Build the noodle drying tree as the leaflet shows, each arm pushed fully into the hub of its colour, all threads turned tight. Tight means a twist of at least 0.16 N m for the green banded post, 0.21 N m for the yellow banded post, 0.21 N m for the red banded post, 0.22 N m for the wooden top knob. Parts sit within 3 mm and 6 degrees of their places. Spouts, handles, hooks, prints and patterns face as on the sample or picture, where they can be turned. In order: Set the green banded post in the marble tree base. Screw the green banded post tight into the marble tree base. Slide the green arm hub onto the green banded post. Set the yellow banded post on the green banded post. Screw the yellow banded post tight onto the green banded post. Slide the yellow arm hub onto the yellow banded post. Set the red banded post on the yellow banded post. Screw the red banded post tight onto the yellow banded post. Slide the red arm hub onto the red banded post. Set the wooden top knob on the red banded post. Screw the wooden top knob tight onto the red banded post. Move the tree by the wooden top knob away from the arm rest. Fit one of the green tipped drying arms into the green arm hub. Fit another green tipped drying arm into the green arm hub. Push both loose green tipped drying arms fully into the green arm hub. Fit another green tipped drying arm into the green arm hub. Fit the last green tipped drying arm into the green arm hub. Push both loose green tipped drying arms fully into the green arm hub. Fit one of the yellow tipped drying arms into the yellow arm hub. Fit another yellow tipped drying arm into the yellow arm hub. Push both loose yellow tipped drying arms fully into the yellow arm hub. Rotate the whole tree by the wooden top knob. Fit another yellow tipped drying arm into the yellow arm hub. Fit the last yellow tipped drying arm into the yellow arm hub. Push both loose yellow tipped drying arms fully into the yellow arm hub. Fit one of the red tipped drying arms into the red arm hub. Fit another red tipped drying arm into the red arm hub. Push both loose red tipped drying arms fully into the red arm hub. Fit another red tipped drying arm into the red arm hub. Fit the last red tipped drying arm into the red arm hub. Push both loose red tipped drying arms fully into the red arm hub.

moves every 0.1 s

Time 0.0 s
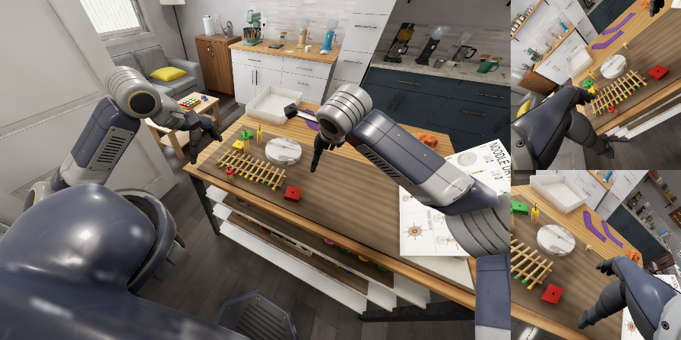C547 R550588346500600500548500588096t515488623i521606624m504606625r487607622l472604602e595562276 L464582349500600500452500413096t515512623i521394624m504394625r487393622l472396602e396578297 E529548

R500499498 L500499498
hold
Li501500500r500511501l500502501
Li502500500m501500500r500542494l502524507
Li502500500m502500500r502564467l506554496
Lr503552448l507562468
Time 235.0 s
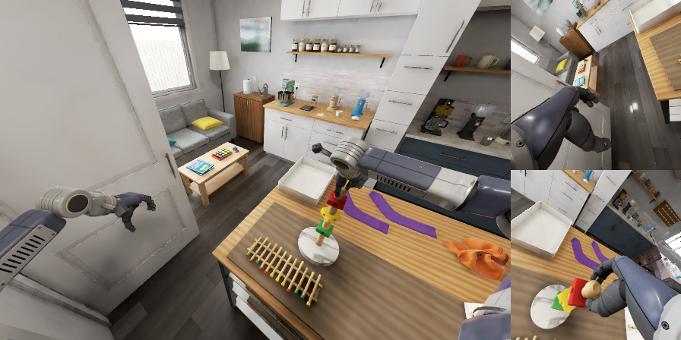C537 R579606361501600500573500568036t513520624i524571625m506571625r489543556l478542551e612549284 L401622343497600502480501402074t515498624i524409625m507409626r490460566l479461560e376583242 E500537

R501500498500453501500t501496500i500504500m500505500r500498502l500499501
R502499498500451501500t501498500i500503500m500505500r500498506l500500503e521507466
R502500498500455500500m500503500r500500505l500499503
R501499499501458500500t501500500r500500503l501498506e511514480
R500500499500459501500r500500502
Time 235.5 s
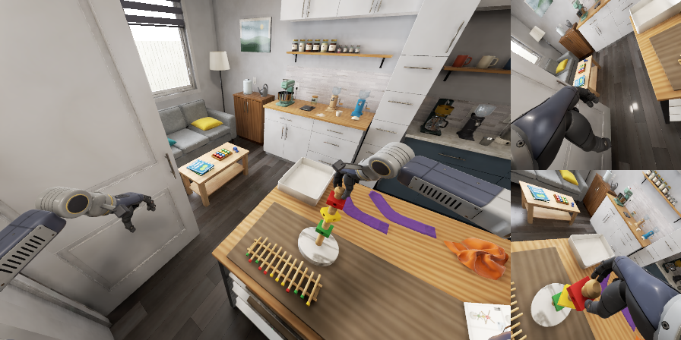C536 R578606361501600499496501600043t514517624i524575625m506576625r490541561l478540555e622554269 L400622343497600502480502402074t515498624i524409625m507409626r490460566l479461560e376583242 E500537

R500499500500460501500r500500502l500500503
R500500499500459500500r500500502l500500502
R501500498500457500500r500500502e494520513
R501500499500455500500r500500502e489510522
R500499499501452500500r500500502l501500501
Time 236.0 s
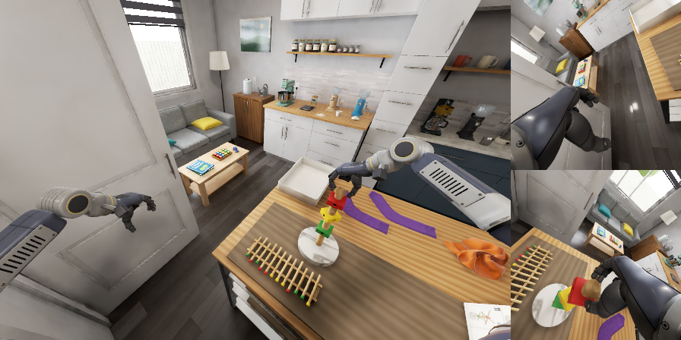C537 R579607361500600499426501567044t515517624i524575625m506576625r490541564l478539559e620565273 L400623343497600502480501402074t515498624i524409625m507409626r490460566l479461560e376583242 E500537

R499500499501447500500
R499499499500449500500r500499501e468496546
R499499499500459500500
R500499498500474500500t500506500i500495500m500495500
R501499497500490499500
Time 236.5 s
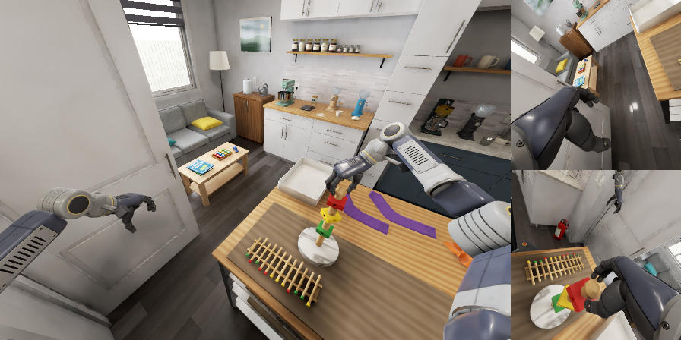C537 R578607361499600500400499497043t515517624i524575625m506576625r490540566l479539560e607566291 L401623343497600502480501402074t515498624i524409625m507409626r490460566l479461560e376583241 E500537

R502499497500500499500i500495500
R502500498500504499500t501500500i500495500m500495500
R501500498500510500500t501499500i500499500m500495500
R500500499500521500500m501498500e516503481
R501500499500534500500t501508498i499497499l500500499
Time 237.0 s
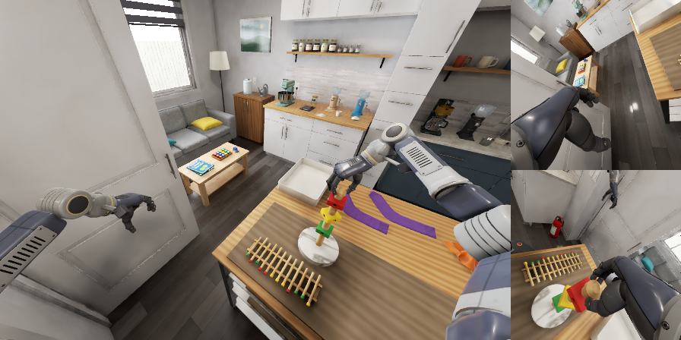C537 R578607361500600499400500510035t515520625i524570626m506569626r490540566l479539560e611566287 L401623343497600502480501402074t515498624i524409625m507409626r490460566l479461560e376583242 E500537

R502500499500547499500t501515497i499494498m500497498r500500497l500500497e528503459
R501499498501552500500t501518496i499492498m499494497l501500497e526496458
R500498498501549500500i499491498r500500497e520481465
R500498498501546500500t502515497r500500497l501501498
R499498499501542500500l501500498e505470486
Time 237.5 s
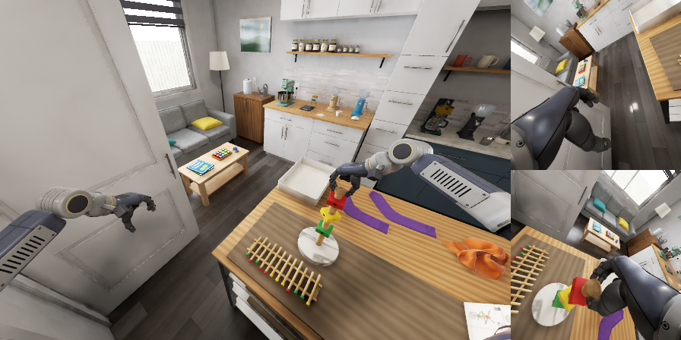C536 R579607361501600499445501583031t514524624i525570625m506569625r490540562l479540556e622560269 L400622343497600502480502402074t515498624i524409625m507409626r490460566l479461560e376583242 E500537

R499498500501539501500i498490498r500500497l500500498
R499499499500538501500t503512498i498492499m500495499r500501497l500500498
R499499499500539500500t503511498i498493499m500496499l500500498e494486510
R500499499500540500500r500501497l500501498e493511519
R500499499500543500500t503513497i499492498m500495498r500501498l500501498e490523527
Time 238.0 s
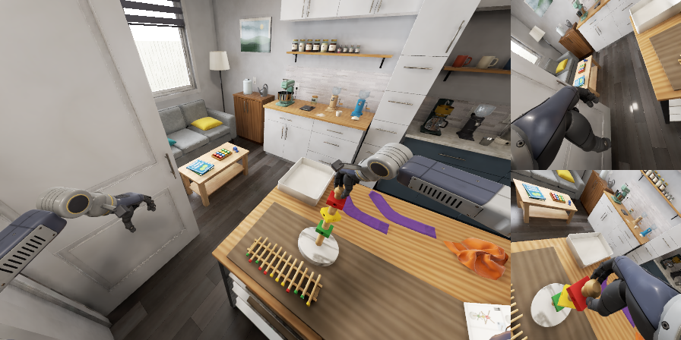C536 R579607361501600499515500599031t514523624i524570626m506569625r490541558l479540553e621551270 L401623343497600502480501402074t515498624i524409625m507409626r490460566l479461560e376583242 E500537

R500499500500549500500t503515496i499491497m500494498r500501498
R500499500500552500500r500501499l500501499
R499499499500545500500t503516496i499492498r500501499l500501499e473489536
R499499499500532499500m500496499r500501499
R500498499500517499500
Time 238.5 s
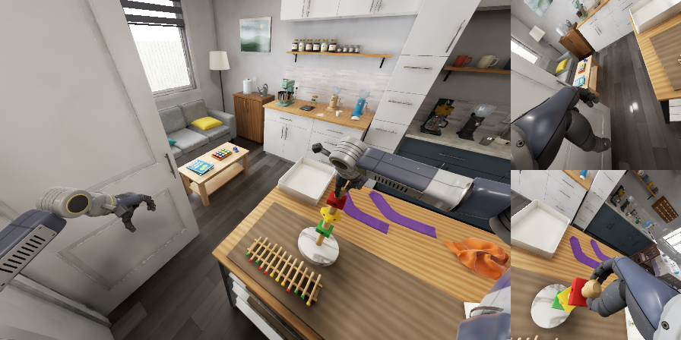C537 R579607361500600500582500558031t513523624i524569625m505569625r490542556l478542551e610551287 L401623343497600502480501402074t515498624i524409625m507409626r490460566l479461560e376583242 E500537

hold
hold
hold
R500499499499499501500t503510498i499495499m500496499
R500499500499495501500t501502500i500499500m500499500e501496498
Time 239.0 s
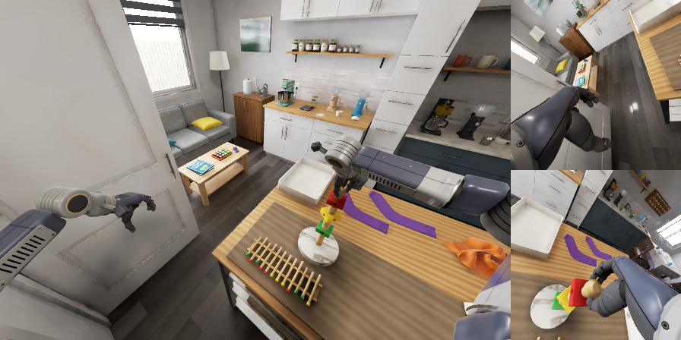C537 R578607361500600500584500554031t513523624i524569625m505569625r490542556l478542551e609552288 L401622343497600502480501402074t515498624i524409625m507409626r490460566l479461560e376583242 E500537

R500499499500485500500t500499500i500501500m500501500
R500499499500473500500t500498500i500503500m500503500
R501500498499460501500t500497500i500504500m500504500e522506470
R502500498499451501500t500497500i500505500m500504500e524509464
R502500498500452501500t500497500i500503500e519508468
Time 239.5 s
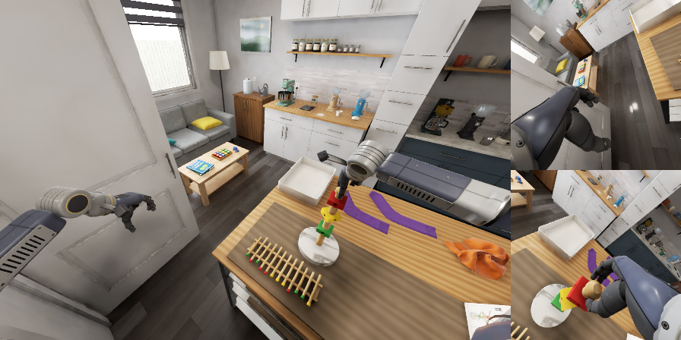C537 R579607361501600499539501592039t513519624i524573625m505573625r490542556l478542551e619552275 L401623343497600502480501402074t515498624i524409625m507409626r490460566l479461560e376583242 E500537

R501499498501456501500t501499500m500502500r500498502l500499501
R501500498500459501500m501501500r500498506l501498505
R500500499500460500500i499501500m501501500r500499505l500499504e505521492 Le500500502
R500500500500460500500t501500500r500500503l501498504
R500499500500458500500t501500500r500500502l501498503
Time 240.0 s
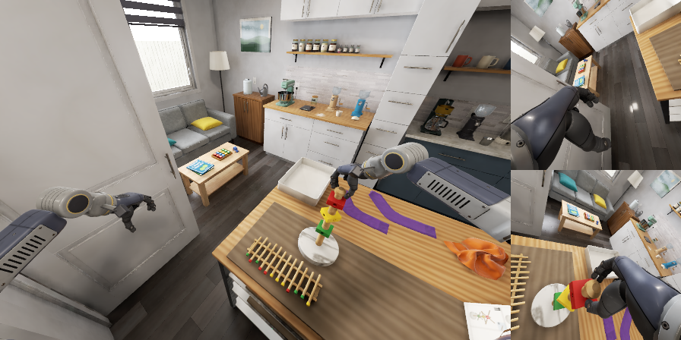C537 R579607361500600499462501593043t514518624i524576625m506575625r490541561l478540555e623562268 L401623343497600502480501402074t515498624i524409625m507409626r490460566l479461560e376583242 E500537

R500500498500456500500r500500502l501499503e492516517
R500500498500454500500r500500502
R501499499501450500500r500500502e480506536
R500500499500447500500r500500502l500500501
R499499499500452500500r500500502l500500501
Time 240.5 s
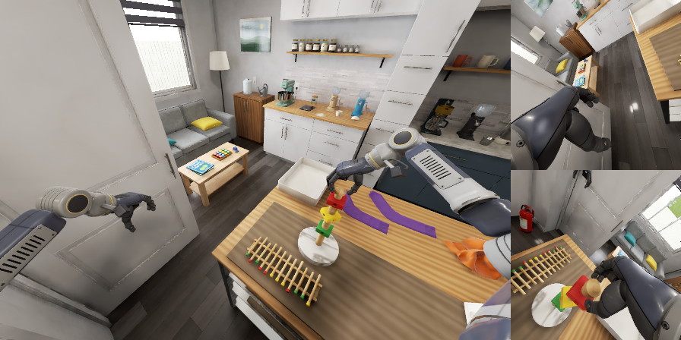C537 R579607361500600499404500528043t515518624i523576625m506576625r490540564l479539558e614567283 L400622343497600502480501402074t515498624i524409625m507409626r490460566l479461560e376583242 E500537

R499499499500463500500t500502500i500498500m500497500r500500502l500500501e471490534
R500499498500479500500t500505500i500495500m500495500
R501499497500494500500m500495500
R502500497501502499500t500504500i500495500m500495500
R502500497501505499500t501499500i500495500m500495500
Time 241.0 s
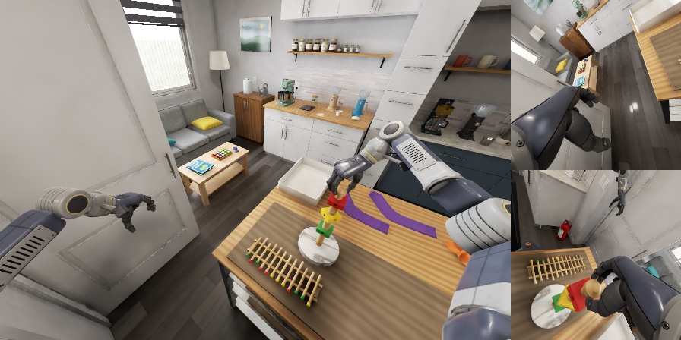C537 R579607361500600500400500494034t514522624i523571625m506570625r490540566l479539559e607565291 L401623343497600502480501402074t515498624i524409625m507409626r490460566l479461560e376583241 E500537

R501500498500513500500i500501500m500495500
R501500499500525500500t501505499i500499499m500498499
R502500499500539500500t501513498i500497499m500496498r500500497l500501498e526504466
R502499498500550500500t501518496i499492498m500494497l501500497
R501499497500552500500l501501497e523493462
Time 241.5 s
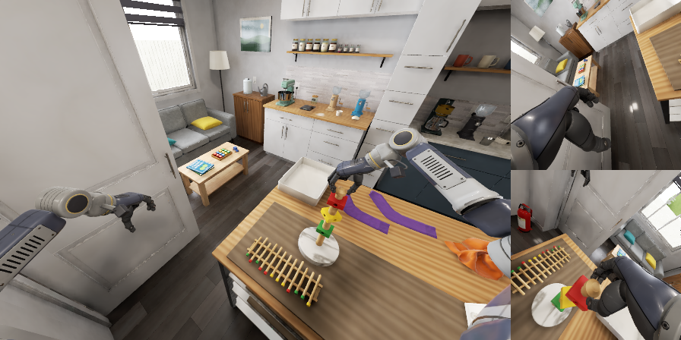C537 R579607361501600499412501548031t514524624i524571625m506569625r490541564l479539558e618567277 L401622343497600502480501402074t515498624i524409625m507409626r490460566l479461560e376583241 E500537

R500499498501548500500t503515497i499491499m500493498r500500497l501501498e517480469
R499499498501545500500l501500498
R499499499501543500500i499491498r500500497l500500498e504469488
R499499499501540500500m499492497r500500497l500500498
R499499498501539501500e495475504
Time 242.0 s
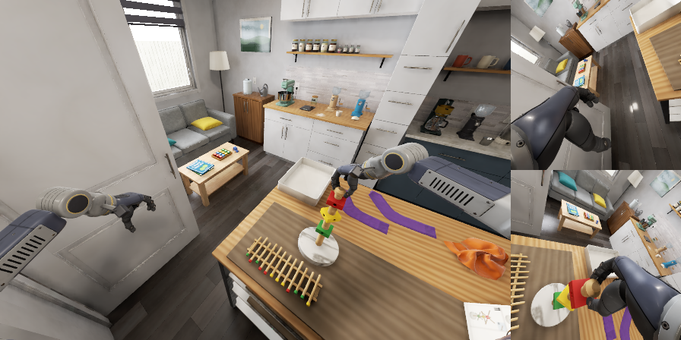C537 R579607361501600499477501597031t513524624i524570625m506568625r491540560l479540554e622553267 L401623343497600502480501402074t515498624i524409625m507409626r490460566l479461560e376583242 E500537

R499499498500541500500t504515496r499501497l500501498e493498515
R499499499500542500500e491516524
R499499500501546500500
R499499500500552500500m500494498r500501499l500501499
R498499500500549499500
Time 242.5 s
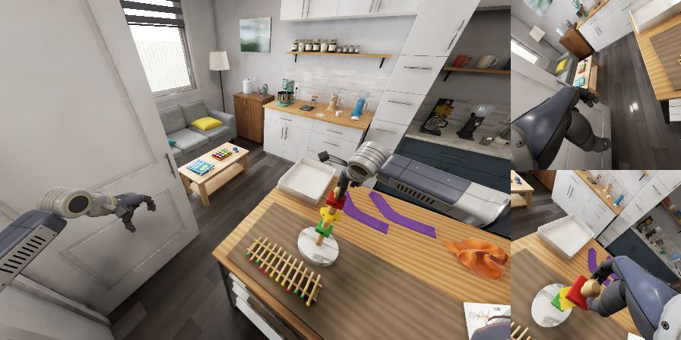C536 R579607361499600499558501582031t513523624i524569625m506567625r490541557l478541552e616554280 L400623343497600502480501402074t515498624i524409625m507409626r490460566l479461560e376583242 E500537

R498499500500539499500e475497533
R499499500500523499500t505516497r500501499l500500499
R499498500500509499500
R500499500
hold
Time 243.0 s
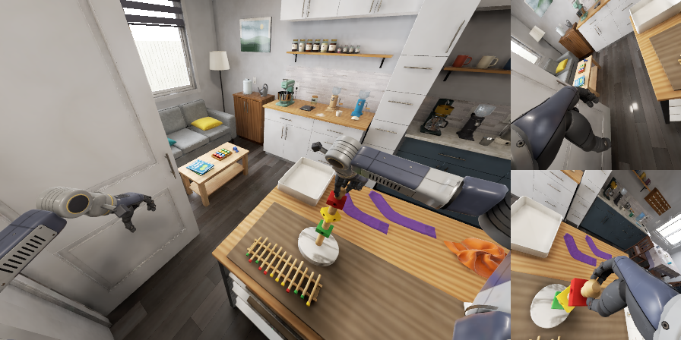C537 R579607361500600500584500554031t513523624i524570625m506568625r490543556l478542551e609553288 L401623343497600502480501402074t515498624i524409625m507409626r490460566l479461560e376583242 E500537

Rt506514497i499493499
R499499501500499500500t502507499i499497499m500498499
R499499501500497500500t499500500i500501500m500501500
R500499501500488500500t500498500i500502500m500502500
R500499500500476500500t500497500i500503500m500503500e514501483
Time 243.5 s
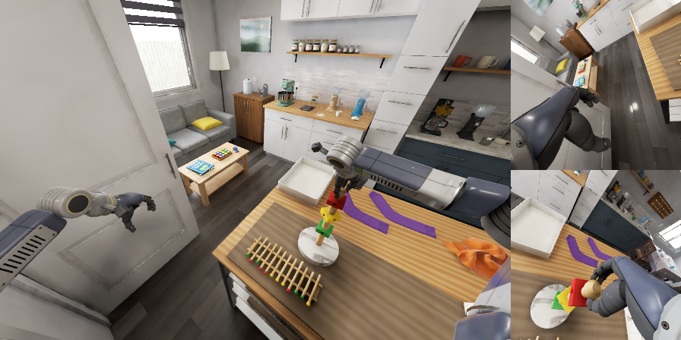C537 R579607361501600500580500560034t512521624i524571625m506569625r490543556l478542551e611553287 L401623343497600502480501402074t515498624i524409625m507409626r490460566l479461560e376583242 E500537

R500500499500463501500t501497500i500504500m500503500
R501500497500452501500t500497500m500503500e524507464
R502499497500450500500e521503464
R501498498500454500500t501499500m500503500r500500503l500499503
R501499499500457501500t502500500i500501500r500499504e510514481
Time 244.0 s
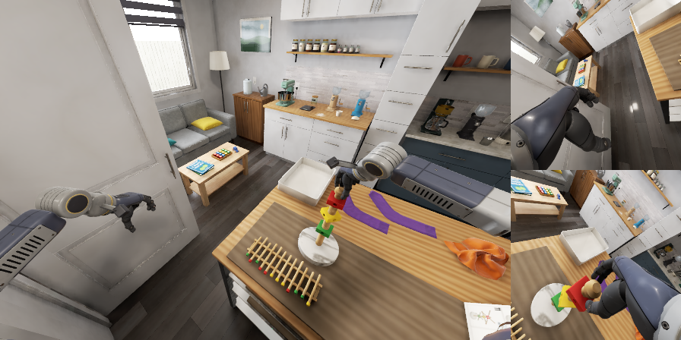C536 R578607361501600499511501599042t512517624i524575625m506573625r490543557l478541551e621555271 L401622343497600502480502402074t515498624i524409625m507409626r490460566l479461560e376583242 E500537

R500500500501458501500r500498507l501498506
R500499500501459500500m501501500
R500500499500459500500t501500500r500500503l500500503
R501500498500457500500r500500502l500500502e493518514
R501500498500455500500r500500502e488509524
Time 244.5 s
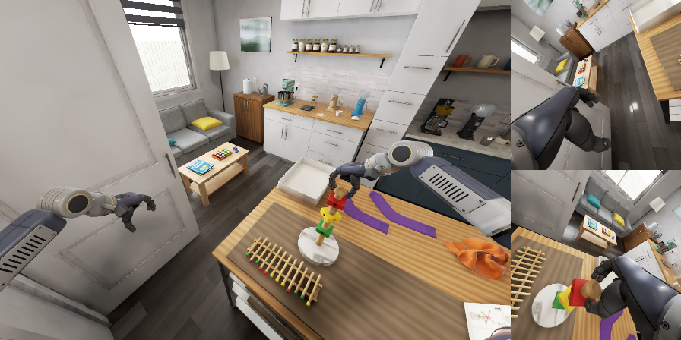C537 R579607361500600499437501578043t515518624i524575625m507575625r490541564l478540557e621567270 L401623343497600502480501402074t515498624i524409625m507409626r490460566l479461560e376583242 E500537

R500499499500451500500
R499499499500447500500r500500502l501500501e473500543
R499500499501450500500
R500499499501460500500t500501500m500499500
R500499498500476500500t500505500i500496500m500495500l500500501
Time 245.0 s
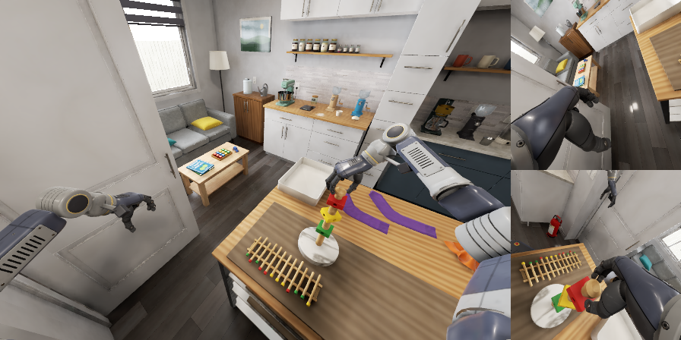C537 R578607361500600500400500500043t515518624i524575625m507575625r490541566l479539559e608566289 L401623343497600502480501402074t515498624i524409625m507409626r490460566l479461560e376583242 E500537

hold
R502499497500501499500t500505500i500496500m500495500
R502499497500504499500t500499500i500496500m500495500
R501500498500511500500i500496500m500498500e508499492
R500500499500522500500t501502500i500501500m500499500
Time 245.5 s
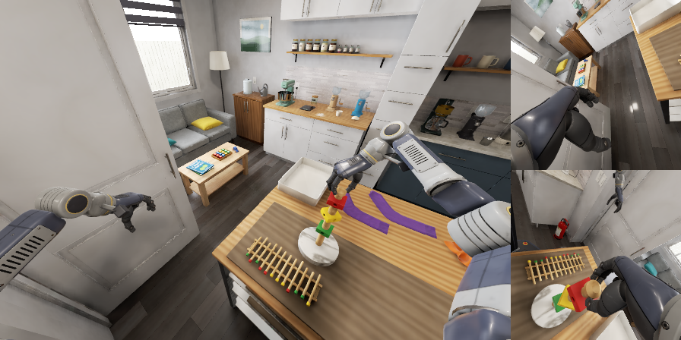C537 R578606361500600500400500497035t514521624i524571625m507570626r490541566l479539560e608566290 L401622343497600502480502402074t515498624i524409625m507409626r490460566l479461560e376583242 E500537

R501500499500536499500t501509499i499499500m500497499r500500498l500500499
R502500499500548500500t501515497i499495499m499494498r500500497l500500497e528504459
R501499498501552500500t501516496i499493498m499492497l501500497
R500499497501549500500t503514497i499492498r500500497e519482466
R499499498501546500500t503514497i499491498m500492497r500500497l501501498
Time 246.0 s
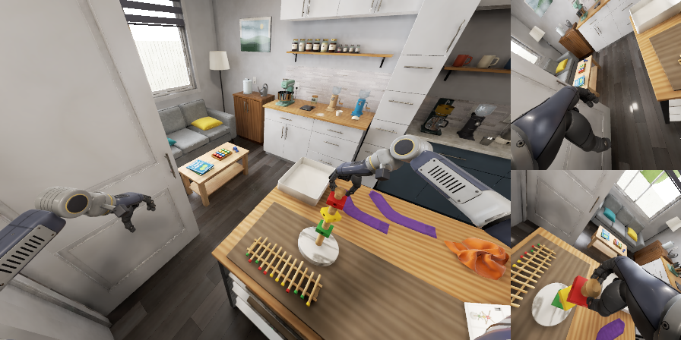C537 R579607361501600499433501574031t513524624i524571625m506569625r490541563l479539557e621564271 L400622343497600502480501402074t515498624i524409625m507409626r490460566l479461560e375583242 E500537

R499499499501543501500l501500498
R498499499501540500500m500492498r500500497l500500498e500468495
R498499498500539500500t504515497l500500498e496471503
R498499499500540500500e495494511
R499499499501541500500r500501497l500501498e492505519
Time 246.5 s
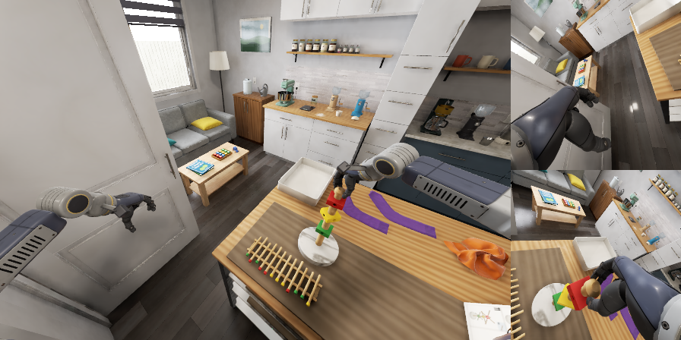C537 R579607361500600499496501600030t513524624i524570625m506568625r490541560l479540554e621552269 L400623343497600502480501402074t515498624i524409625m507409626r490460566l479461560e376583242 E500537

R498499499501546500500
R498499500500552499500
R498499500500550499500r499501498l500501498e472490541
R498499500500541499500
R499499501500527499500
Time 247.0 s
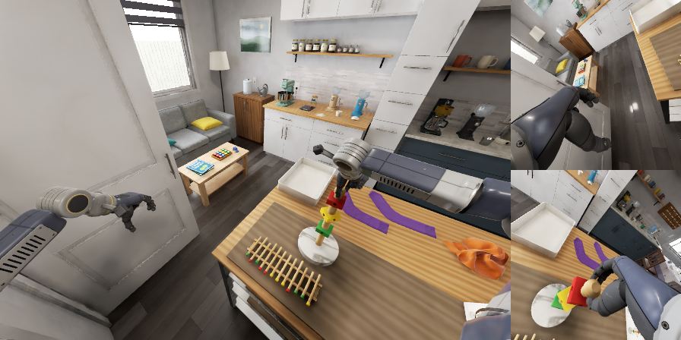C536 R579607361500600500578500562030t513523624i524570625m506568625r490542556l478541551e611550286 L401622343497600502480501402074t515498624i524409625m507409626r490460566l479461560e376583242 E500537

hold
hold
hold
hold
Rt503508499i499496500m500497499
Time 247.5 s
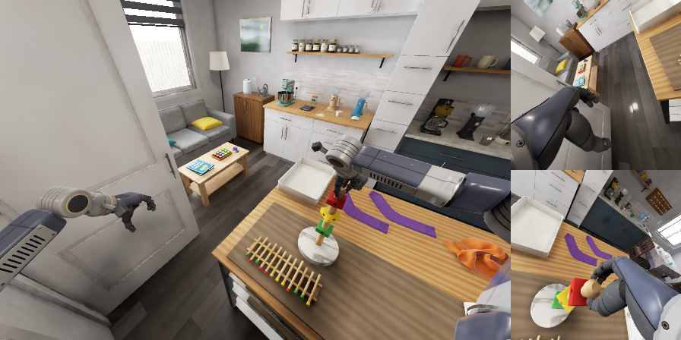C536 R579607361500600500584500554030t513523624i524570625m506568625r490542556l478542551e609550288 L401622343497600502480502402074t515498624i524409625m507409626r490460566l479461560e376583243 E500537

R499499501500496500500t499500500i500501500m500500501
R499499501500485500500t500499500i500502500m500502500e508498490
R500499500500472500500t500498500i500503500m500503500
R500500499500459500500t501497500i500504500m500503499e523504469
R501500498500451500500t501496500i500504500m500506500r500499502l500499501e524506464
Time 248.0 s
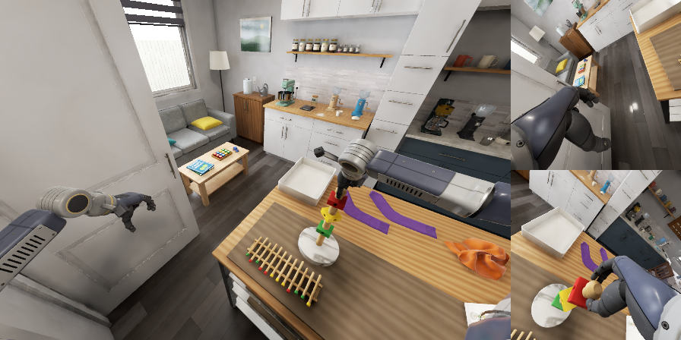C537 R579607361500600499556501583037t512520624i523573625m506571626r490542556l478542551e616550279 L401623343497600502480501402074t515498624i524409625m507409626r490460566l479461560e376583242 E500537

R502499497501452500500t502497500m500505500r500498506l501497503e520506466
R502498498501456501500t502499500r500499505l501498505
R501499499500459501500
R500500500500460500500r500500502l500500502
R500500500501459500500r500500502l500501503e502524499
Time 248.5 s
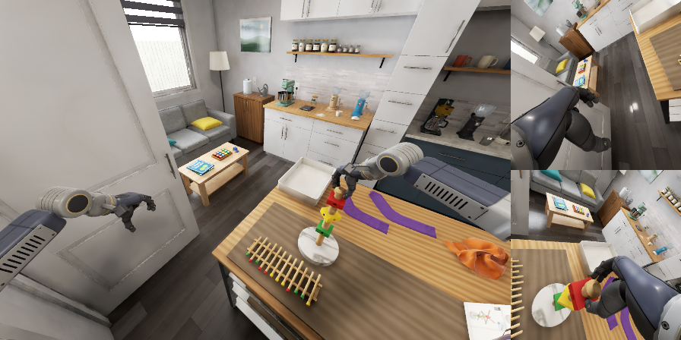C536 R578607361500600499477501597043t514518624i524575625m506576626r490541562l479539556e622558268 L401622343497600502480501402074t515498624i524409625m507409626r490460566l479461560e376583242 E500537

R501500499500458500500r500500502
R501499498500456500500r500500502l500500503e492518517
R500499498500454500500r500500502e487512525
R500500499501451500500r500500502
R499500499500447500500r500500502l501500501e472498544
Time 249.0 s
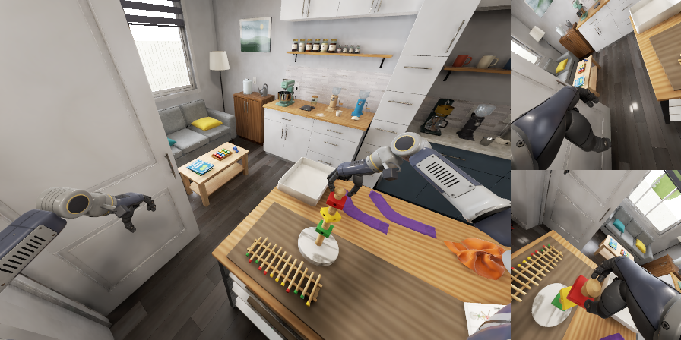C536 R579607361500600500412500547043t514518624i524575625m506576626r490540565l478539559e617568278 L401623343497600502480501402074t515498624i524409625m507409626r490460566l479461560e376583242 E500537

R499499499500452500500
R499498499501462500500t501503500i500498500m500497500
R500499498500479500500t501505500i500495500m500495500
R501499497500495499500m500495500
R502500497500502499500t500505500i500495500m500494500
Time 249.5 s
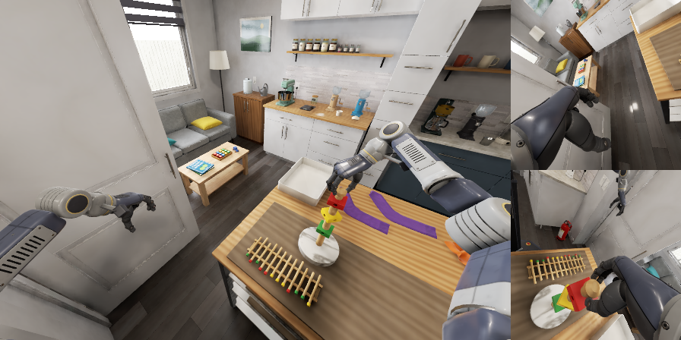C537 R579607361500600500400500493036t515521624i524572625m506572626r490540566l479539560e607565291 L401623343497600502480501402074t515498624i524409625m507409626r490460566l479461560e376583241 E500537

R502500498500504500500t500499500i500495500m500494500
R501500499500513500500t500499500i500501500m500494500
R500500499500525499500t501505499i500498500m500498499e519503477
R501500498500539499500t502514498i499496499m500497498r500500497l500500497
R502500498500550500500t502519496i499492498m500495497e528501459
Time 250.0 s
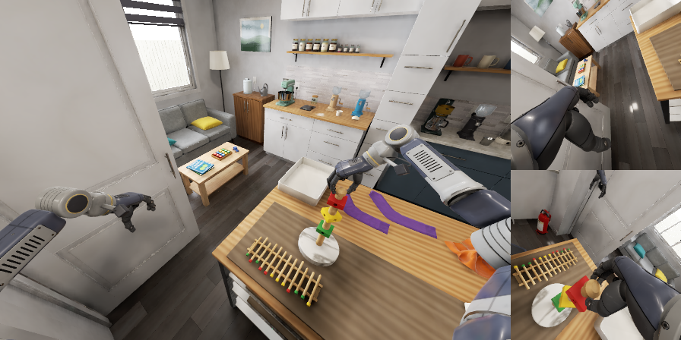C537 R579607361501600499404501529032t514522624i524570626m506568626r490540566l479539559e615566282 L401622343497600502480501402074t515498624i524409625m507409626r490460566l479461560e376583241 E500537

R501499498501552501500t502516496r500500497e524491460
R500499497501548500500t503516496i499490498m500492497r500500497l501500497e517479468
R499499498501545500500
R498499499501541500500r500500497e503468489
R498499499501539500500r500501497l500500498
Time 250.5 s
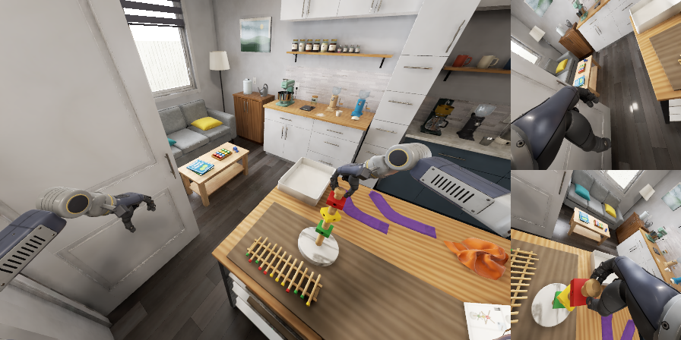C537 R579607361501600499462501593031t514524624i524570625m506568625r490540561l479539555e622555267 L400623343497600502480501402074t515498624i524409625m507409626r490460566l479461560e376583242 E500537

R499499499501538500500e494473505
R499499499500539500500m500493498r500501497l500501498e495496511
R499499499500540500500e494519520
R499499500500544500500e489519528
R499499500500551500500t504516497r500501499l500501499
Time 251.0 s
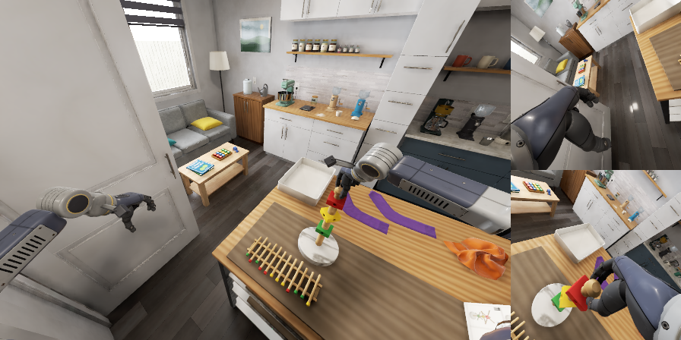C536 R579607361499600499537501593031t514523624i524570625m506568625r490541557l479540552e619554274 L400623343497600502480501402074t515498624i524409625m507409626r490460566l479461560e376583242 E500537

R499499500500550499500
R498499500500541498500e474490534
R499499500500527499500t505517496i499492498r499501499l500501499
R499499500500512499500
hold
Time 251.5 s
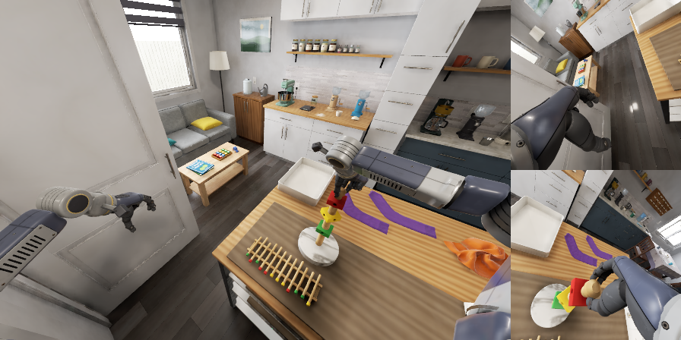C537 R579607361500600500584500554031t513523624i524569625m506568625r490543556l478542551e609552288 L401623343497600502480501402074t515498624i524409625m507409626r490460566l479461560e376583242 E500537

R500499500
hold
R499499500500499500500t503509498i499496499m500497499
R499499500500498500500t499500500i499500500m500500501
R500499500500490500500t500498500i500501500m500502500e505496493
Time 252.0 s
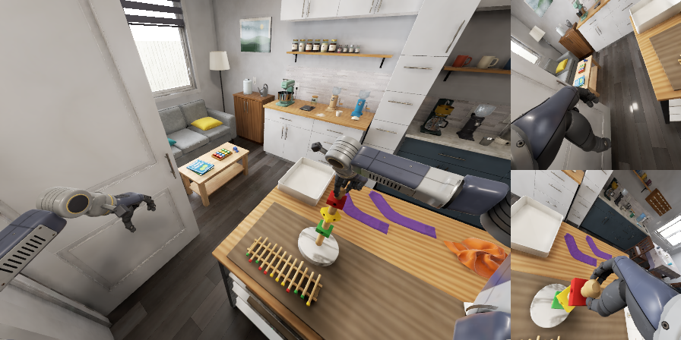C536 R579607361500600500584500555032t513522624i524570626m506568626r489543556l478542551e609552288 L401623343497600502480501402074t515498624i524409625m507409626r490460566l479461560e376583242 E500537

R500499500500479500500t500497500i500503500m500503500
R500499499500466500500t501497500i501504500m500503499
R500500498500454501500t501496500i500505500m500506500r500499502l500499501e525508465
R502500497500450501500t501497500m500505500r501497503l501498505e522504464
R502499498501454500500t501499500r500498506l500499503
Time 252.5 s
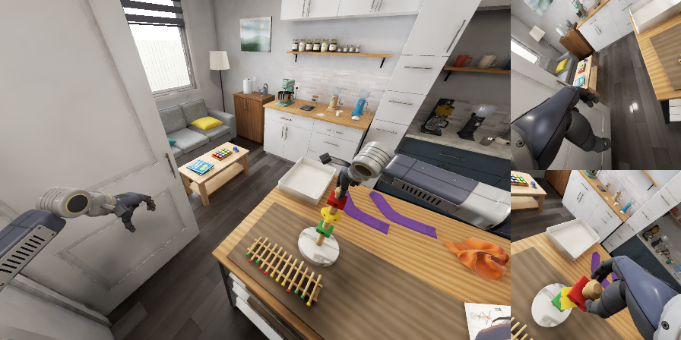C537 R578607361500600499531501595043t514517624i524575626m506575626r490541558l478541552e619552273 L401622343497600502480501402074t515498624i524409625m507409626r490460566l479461560e376583242 E500537

R501499499501458500500l501498506
R500499500500459501500r500500503e507519488 Le500500501
R500499500500459501500r500500502
R500500499500459500500r500500502l500500502
R501501498500458500500r500500502e494521513
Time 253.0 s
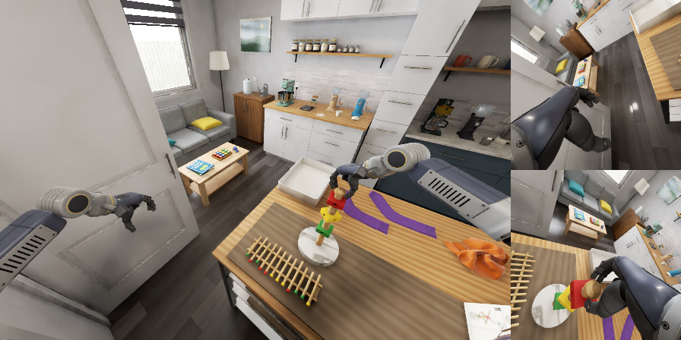C537 R579607361500600499455501589044t514517624i524576626m506576626r490540563l479539558e622563268 L401623343497600502480501402074t515498624i524409625m507409626r490460566l479461560e376583242 E500537

R501500498501456500500r500500502e490512521
R500499499501453500500r500500502
R500499499500448500500
R499500499500448500500e469495547
R499499499501456500500
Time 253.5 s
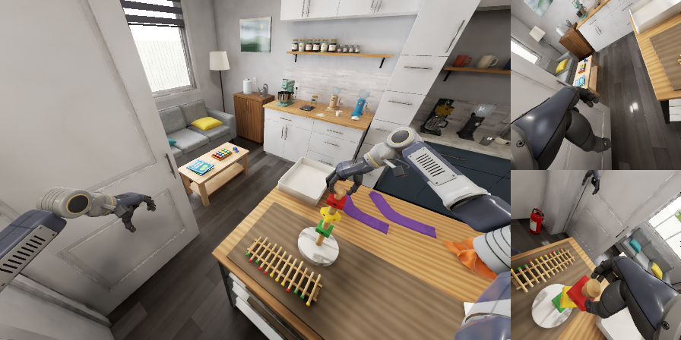C537 R578607361500600499402500519044t514517624i524576626m506576626r490540566l478539559e612567285 L400623343497600502480501402074t515498624i524409625m507409626r490460566l479461560e376583242 E500537

R500499498501470499500t501505500i500494500m500494500
hold
R501499497500499500500t500505500i500494500m500494500
R502499497500503500500t500504500i500494500m500494500
R501500498500508500500t500499500i500499500m500494500
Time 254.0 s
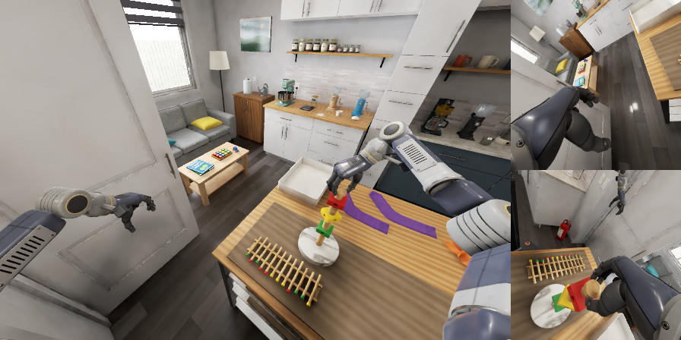C537 R579607361500600500400500494034t515521625i524570626m506570626r490540566l478539559e607565291 L401622343497600502480502402074t515498624i524409625m507409626r490460566l479461560e376583242 E500537

R501500499500519500500t501502499i499498499m500498499
R501500499500532499500t502509498i499496499m500497498r500500499l501500499e522505473
R502500499500545499500t502516497i499493498m500495497r500500497l501500497e527501464
R502500498500552500500t502517496i499491498m500494497
R501499497501550501500t502516497m500493498r500500497e521487463
